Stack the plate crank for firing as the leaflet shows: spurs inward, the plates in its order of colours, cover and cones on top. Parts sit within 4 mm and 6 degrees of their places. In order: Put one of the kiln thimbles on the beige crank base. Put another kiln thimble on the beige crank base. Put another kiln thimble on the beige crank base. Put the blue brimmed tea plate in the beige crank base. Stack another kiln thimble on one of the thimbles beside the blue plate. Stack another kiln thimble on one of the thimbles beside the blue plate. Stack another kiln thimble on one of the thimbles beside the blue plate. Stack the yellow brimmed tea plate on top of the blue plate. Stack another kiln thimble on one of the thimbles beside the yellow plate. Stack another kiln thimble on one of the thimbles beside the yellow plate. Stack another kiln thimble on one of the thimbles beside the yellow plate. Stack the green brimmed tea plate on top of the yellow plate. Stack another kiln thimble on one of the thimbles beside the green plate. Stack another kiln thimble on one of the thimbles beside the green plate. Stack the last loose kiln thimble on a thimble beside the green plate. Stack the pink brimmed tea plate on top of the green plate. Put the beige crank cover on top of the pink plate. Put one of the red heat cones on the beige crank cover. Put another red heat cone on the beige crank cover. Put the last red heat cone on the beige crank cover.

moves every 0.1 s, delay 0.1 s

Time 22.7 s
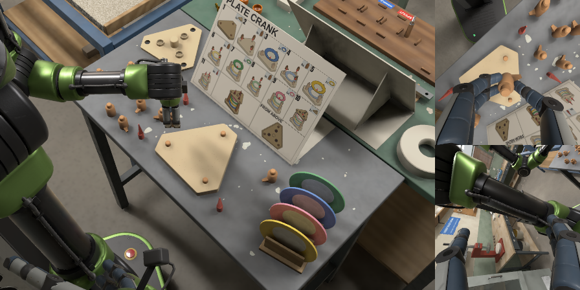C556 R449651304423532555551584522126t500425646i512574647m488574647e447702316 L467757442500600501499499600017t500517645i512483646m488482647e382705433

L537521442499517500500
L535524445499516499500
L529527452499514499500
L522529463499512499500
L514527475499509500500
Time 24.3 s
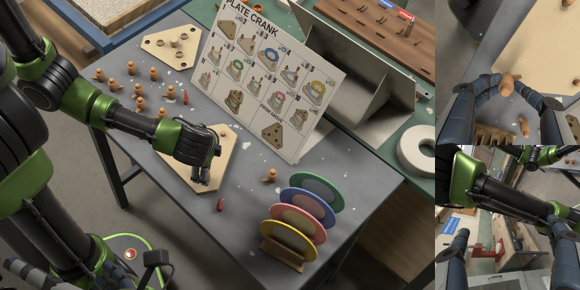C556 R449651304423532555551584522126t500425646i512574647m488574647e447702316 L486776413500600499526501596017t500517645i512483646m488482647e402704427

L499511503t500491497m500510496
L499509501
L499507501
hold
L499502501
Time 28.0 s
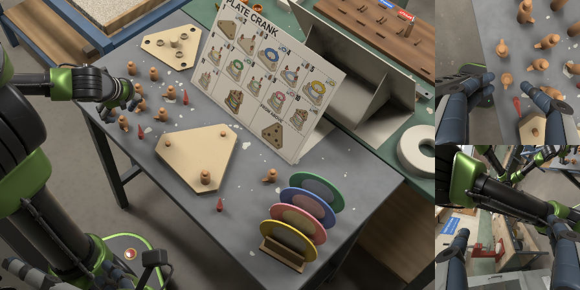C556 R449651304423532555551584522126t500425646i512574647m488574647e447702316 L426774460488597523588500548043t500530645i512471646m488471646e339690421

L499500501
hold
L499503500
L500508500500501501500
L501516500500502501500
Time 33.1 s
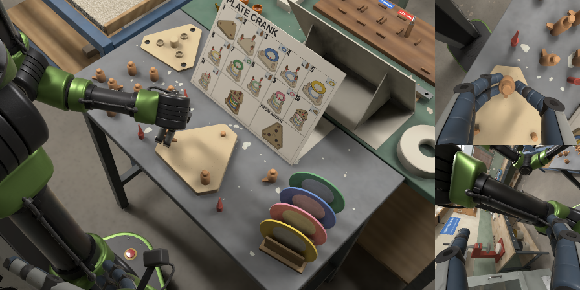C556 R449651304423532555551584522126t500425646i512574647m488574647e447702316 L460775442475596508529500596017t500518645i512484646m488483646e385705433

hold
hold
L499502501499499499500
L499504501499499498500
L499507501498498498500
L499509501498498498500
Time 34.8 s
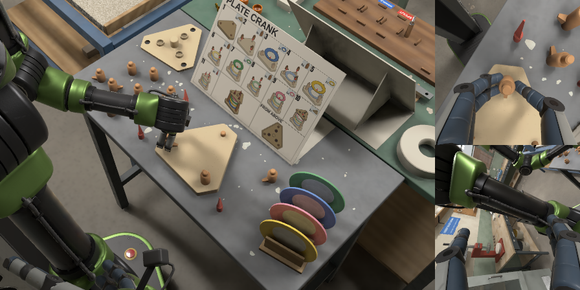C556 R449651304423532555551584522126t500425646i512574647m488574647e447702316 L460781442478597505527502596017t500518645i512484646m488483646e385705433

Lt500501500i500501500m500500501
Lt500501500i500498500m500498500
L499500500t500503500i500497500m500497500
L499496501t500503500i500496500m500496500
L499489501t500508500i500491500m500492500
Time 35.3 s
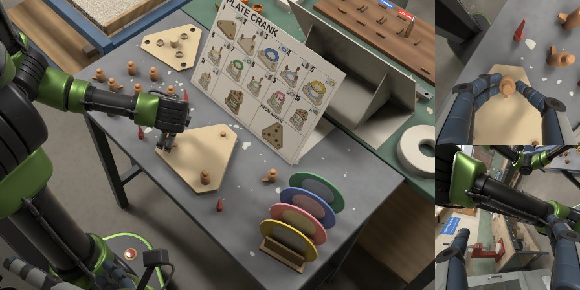C556 R449651304423532555551584522126t500425646i512574647m488574647e447702316 L460781442478597505527502596022t500521645i512482647m488481647e385705433

L498478501t500506500m500493500
L498470501i500494500
L498465502
L497466505500501500500
L496474512501503501500m500499500
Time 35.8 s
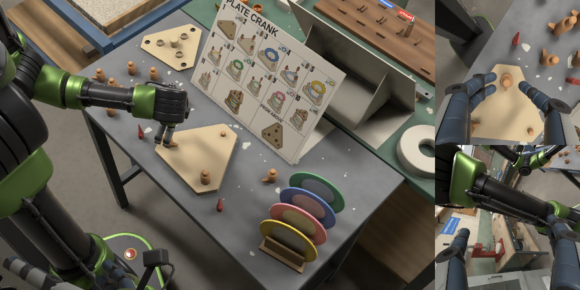C556 R449651304423532555551584522126t500425646i512574647m488574647e447702316 L460771443478597505527501596037t500527645i512473647m488474647e383705433

L495484521501504501500
L493498533501505501500
L490509543501506501500
L488517550501507502500
L487520551502508501500
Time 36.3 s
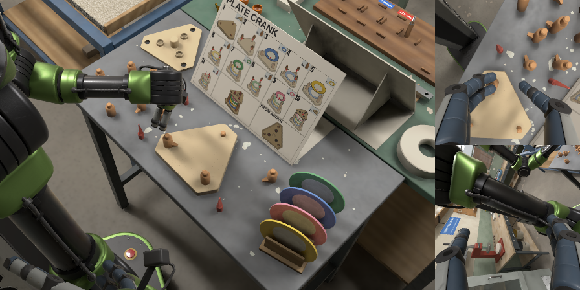C556 R449651304423532555550584522126t500425646i512574647m488574647e447702316 L458768454477597507533501594037t500528645i512473647m488473647e379705433

L489518543502507501500
L492514532
L495508519501503500500
L497504509
hold
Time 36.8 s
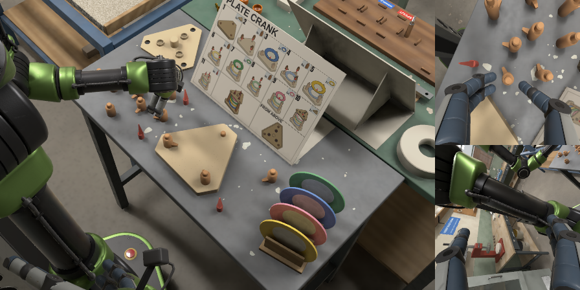C556 R449651304423532555551584521126t500425646i512574647m488574647e447702316 L454774468476597510539501592037t500528645i512473647m488473647e377705431

hold
hold
L499505500
L499512500
L500520500
L500526501
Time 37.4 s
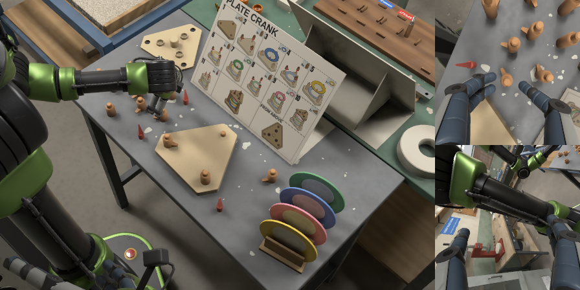C556 R449651304423532555551584522126t500425646i512574647m488574647e447702316 L454776468476597510540500592037t500528645i512473647m488473647e377705431

L499526501
L499521500
L499513500
hold
hold
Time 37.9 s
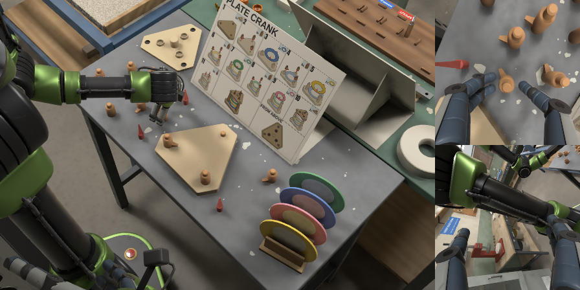C556 R449651304423532555551584522126t500425646i512574647m488574647e447702316 L454785468476597510540500592037t500528645i512473647m488473647e380705431

hold
hold
Lt500496500i500505500m500505500
hold
Lt500496500i500505500m500505500
Lt500496500i500505500m500505500
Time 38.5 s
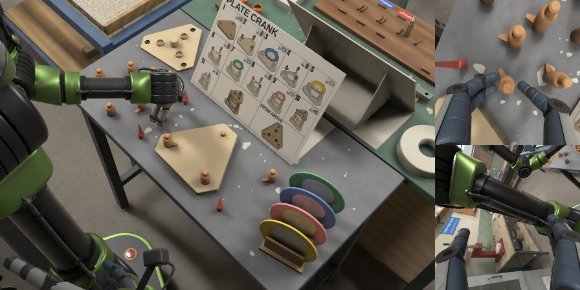C556 R449651304423532555551584522126t500425646i512574647m488574647e447702316 L454785468476597510540500592031t500525645i512476647m488476647e380705431

Lt500496500i500505500m500505500
Lt500496500i500505500m500505500
Lt500496500i500505500m500505500
Lt500496501i500505500m500505500
Lt500499499i500502499m500502499
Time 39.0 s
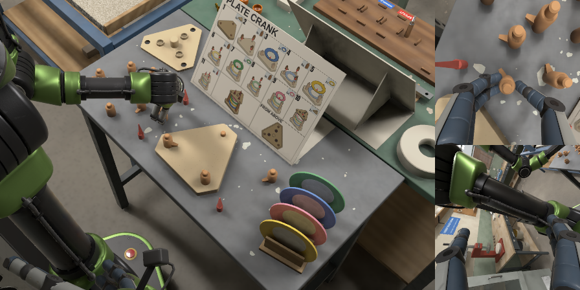C556 R449651304423532555551584522126t500425646i512574647m488574647e447702316 L454785468476597510540500592020t500520645i512483647m488483647e380705431

Lt500495498i500504498m500505498
Lt500491496i500507497m500507497
L499498501t500489496i500508497m500508497
L500493500
L500485499500498500500m500508497
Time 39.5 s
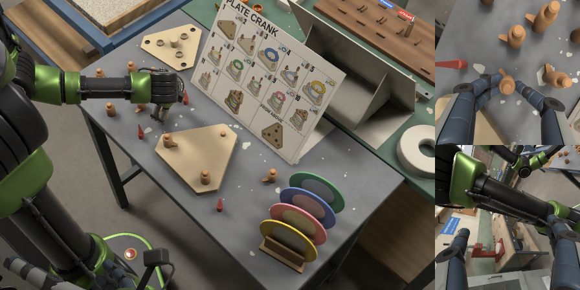C556 R449651304423532555551584522126t500425646i512574647m488574647e447702316 L454785468476597510540500592018t500518645i512484646m488484646e380705431

L505479497500495500500
L513473494500491500500
L525472490500487500500
L537474484500483500500
L549478480500480500500
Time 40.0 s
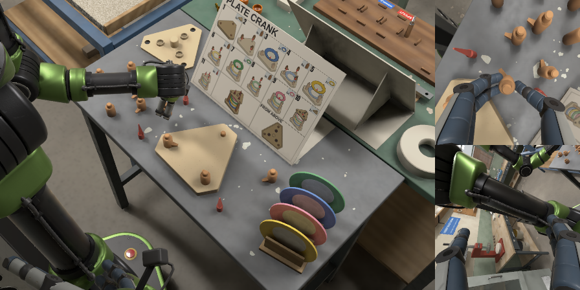C556 R449651304423532555551584522126t500425646i512574647m488574647e447702316 L460776466476597508530500595017t500518645i512484646m488484646e383705432

L556481477500478500500
L560483476500477500500
L561485475500477500500
L558489477500478500500
L553495479500480500500
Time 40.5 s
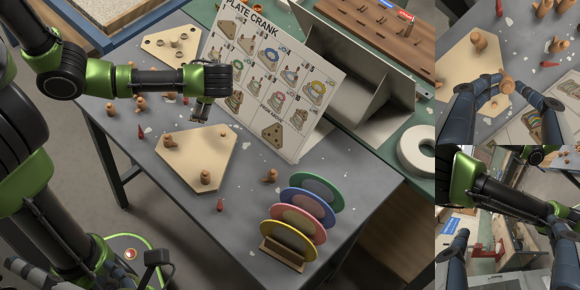C556 R449651304423532555551584521126t500425646i512574647m488574647e447702316 L483770457474597500500500600017t500518645i512484646m488484646e409703434

L542503483499483500500
L530511489499486500500
L518515493499490500500
L509514497
L503511499500497499500
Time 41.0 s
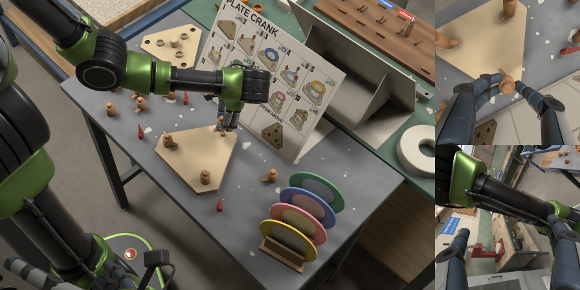C556 R449651304423532555551584522126t500425646i512574647m488574647e447702316 L498773452474596494479500598017t500518645i512484646m488484646e432695434

hold
hold
hold
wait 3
L498499501
hold
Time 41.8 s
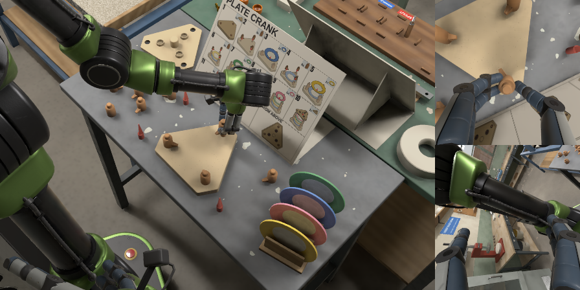C556 R449651304423532555551584522126t500425646i512574647m488574647e447702316 L498775451475597494477500597017t500518645i512484646m488484646e434693434

hold
L499499501
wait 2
L499501501500501499500
L498504501499501499500
L498507500499502498500
L498509500499502498500
L499510500
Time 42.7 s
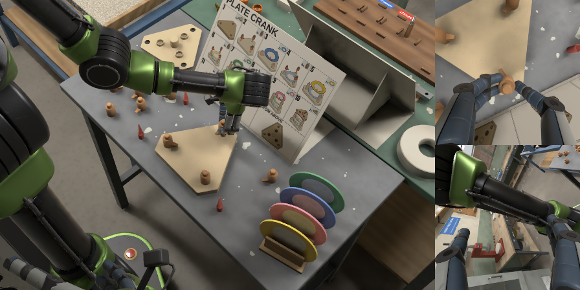C556 R449651304423532555551584522126t500425646i512574647m488574647e447702316 L498776452476597494478501598017t500518645i512484646m488484646e434694435

L499510500
L499508501
L499506501
hold
hold
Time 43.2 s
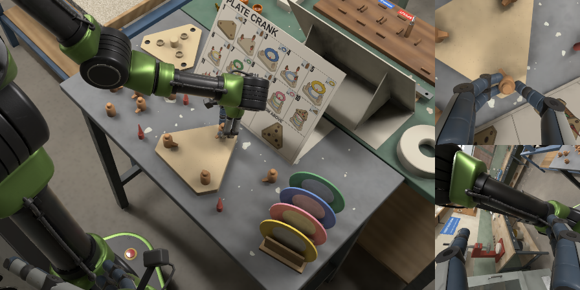C556 R449651304423532555551584522126t500425646i512574647m488574647e447702316 L498780452477597494480501598017t500518645i512484646m488484646e434693435

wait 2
L498501500t500495499i500504499m500504499
Lt500501500i500501500m500501500
Lt500501500i500498500m500498500
L499500501t500502500i500497500m500497500
L499495501t500503500i500496500m500496500
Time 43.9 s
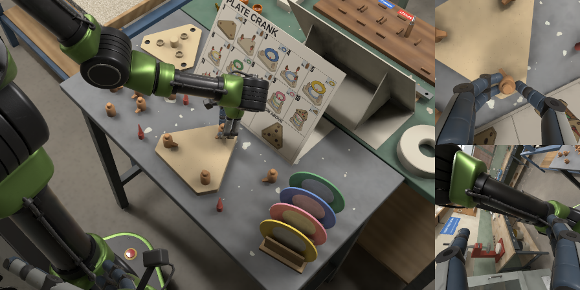C556 R449651304423532555551584522126t500425646i512574647m488574647e447702316 L498781451477597494480501598020t500520645i512483647m488483647e435693435

L499487501t500506500i500493500m500493500
L499475500
L499466499499501499500i500495500
L502459495499503497500m500498500
L505457489499506494500
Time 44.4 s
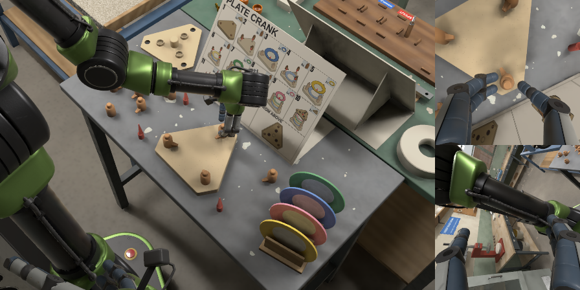C556 R449651304423532555550584522126t500425646i512574647m488574647e447702316 L498775451477597494480502598033t500526645i512476647m488476647e432695434

L513457478498511491500
L520460466497514488500
L528463456497517486500
L532468449497518484500
L535472444496519483500
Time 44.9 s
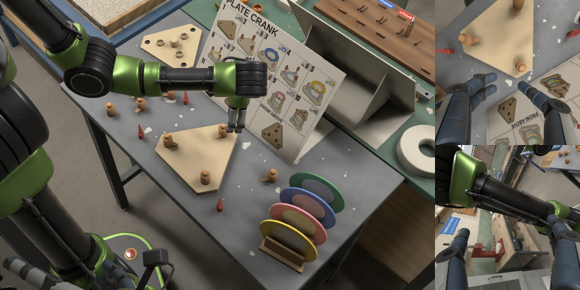C556 R449651304423532555551584522126t500425646i512574647m488574647e447702316 L505758442489599494495506600035t500526645i512474647m488475647e426698431

L536476442496519483500
L537479441496519483500
L538482441496519483500
L538486440496520483500
L539489440496520483500
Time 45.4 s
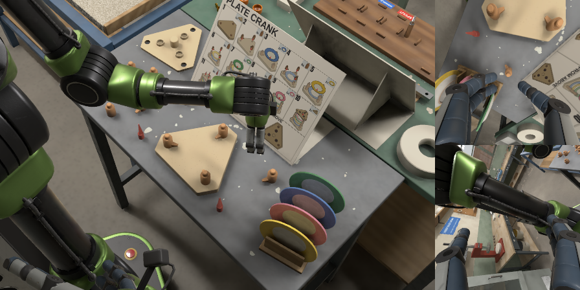C556 R449651304423532555551584522126t500425646i512574647m488574647e447702316 L521749419510599490523507597035t500526645i512474647m488475647e427697425

L538492441496519483500
L535495444496517484500
L528496455496514487500
L520498467497511490500
L512498481
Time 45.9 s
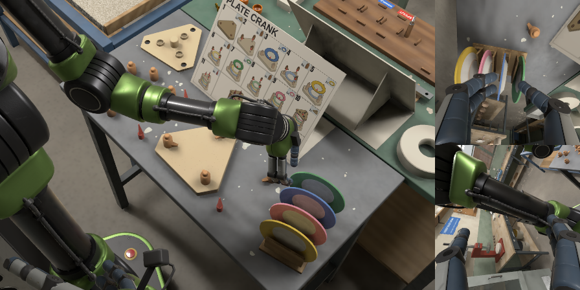C556 R449651304423532555551584522126t500425646i512574647m488574647e447702316 L537746396527594482548503588035t500526645i512474647m488475647e432694418

hold
L501499498499501498500
hold
hold
hold
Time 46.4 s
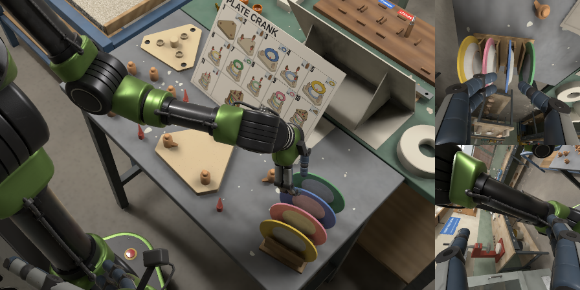C556 R449651304423532555551584522126t500425646i512574647m488574647e447702316 L541745391531592478553502585035t500526645i512474647m488475647e432693417

L500504499t500496500i500505500m500504500
L502509498501499499500
L505515496t500500501i500501500m500501500
L507519495501498499500t500497499i500503499m500503499
L506519496t500499500i500501500m500501500
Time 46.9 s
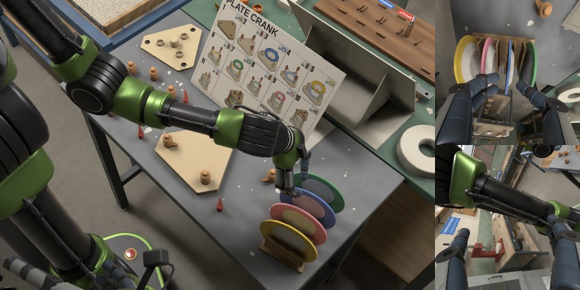C556 R449651304423532555551584522126t500425646i512574647m488574647e447702316 L542748391532592479552501585028t500524645i512478647m488478647e433692417

L504516497t500496499i500503499m500503499
L502510498t500494498i500505499m500505499
Lt500491497i500508498m500508498
Lt500502501i500498501m500498501
hold
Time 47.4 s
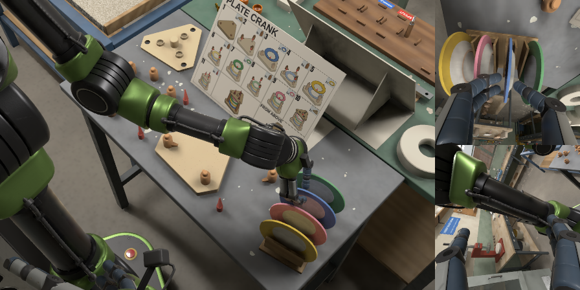C556 R449651304423532555551584522126t500425646i512574647m488574647e447702316 L544754389533592480551501586017t500517643i512483645m488483645e436690415

hold
Lt500497501i500504500m500504500
Lt500496500i500505500m500505500
Lt500496500m500505500
Lt500495500i500505500m500505500
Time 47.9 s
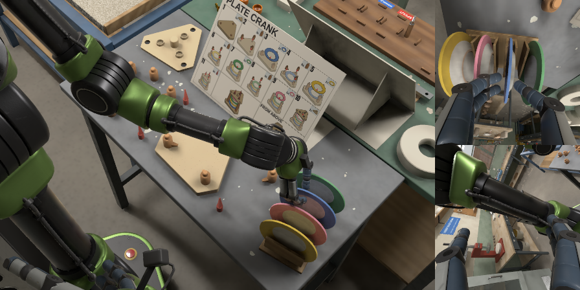C556 R449651304423532555551584522126t500425646i512574647m488574647e447702316 L544754389533592480551501586018t500518645i512483646m488483646e436690415

Li500505500m500505500
Lt500496500i500505500m500505500
Lt500495500i500505500m500505500
Li500505500m500505500
Lt500495500i500505500m500505500
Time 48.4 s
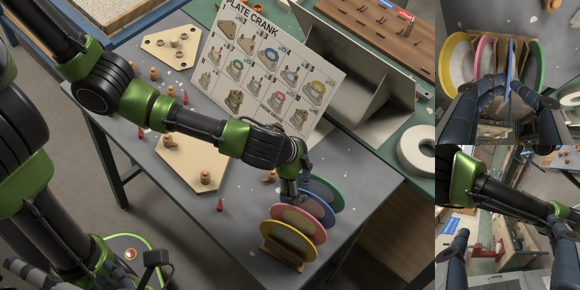C556 R449651304423532555551584522126t500425646i512574647m488574647e447702316 L544754389533592480551501586006t500512645i512490647m488490647e436690415

Lt500501500i500505500m500502500
Lt500489495i500508496m500508496
Lt500478487i500517491m500517491
L499498501t500470480i500522486m500523487
L499495501t500471481i500522487
L499486501t500472482
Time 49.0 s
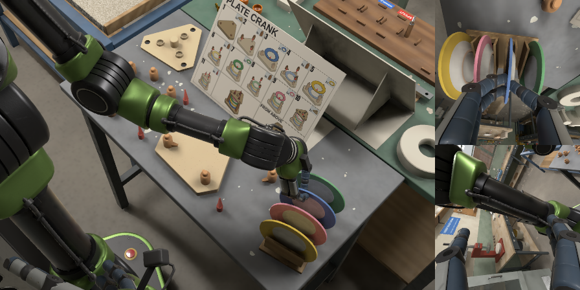C556 R449651304423532555550584522126t500425646i512574647m488574647e447702316 L544754389533592480551501586000t500508644i512493646m488493646e436690415

L499473501t500473483
L499458501
L499446501
L499438501
L499435500
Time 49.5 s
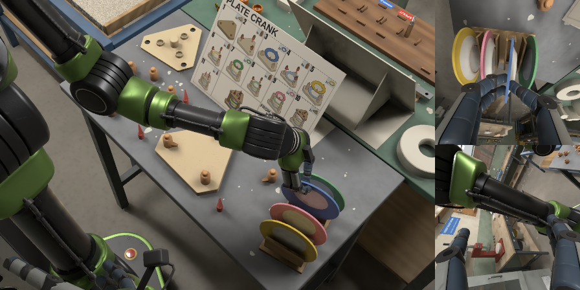C556 R449651304423532555551584522126t500425646i512574647m488574647e447702316 L544743389533592480551501586000t500508644i512493646m488493646e436691415

L498436501499499500500
L496441501498497499500
L493451503496492498500
L489463506493487496500
L484477509491483495500
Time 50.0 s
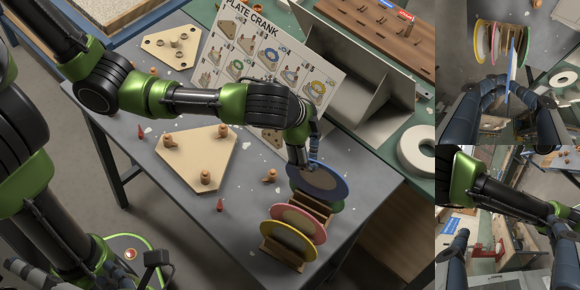C556 R449651304423532555550584522126t500425646i512574647m488574647e447702316 L544719390534592479548502588000t500508644i512493646m488493646e437690415

L480489512490480495500
L477497514489479494500
L476502515489478494500
L476506515489478494500
L476508514489478494500
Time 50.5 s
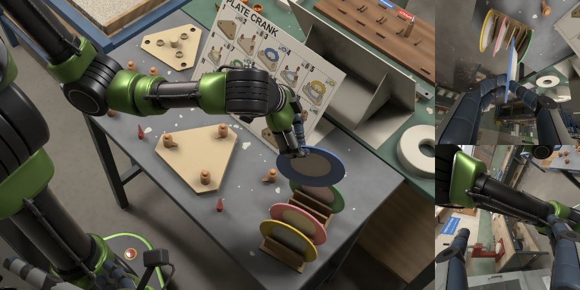C556 R449651304423532555551584522126t500425646i512574647m488574647e447702316 L537714394547585478524512596000t500508644i512493646m488493646e430694417

L476509514489478494500i500523488m500523487
L476510514489478494500
L476510514489478494500
L476510514489478494500
L476510514489479494500
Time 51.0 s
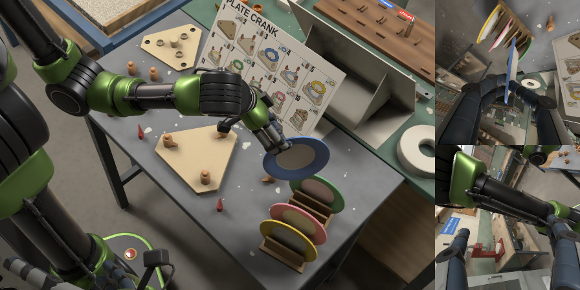C556 R449651304423532555551584522126t500425646i512574647m488574647e447702316 L528718399560578482496526597000t500508644i512493646m488493646e419699421

L476510514489479494500
L476510514489478494500
L476510514490478494500
L475511514490478494500t500474484i500524486m500524486
L475511514489478493500
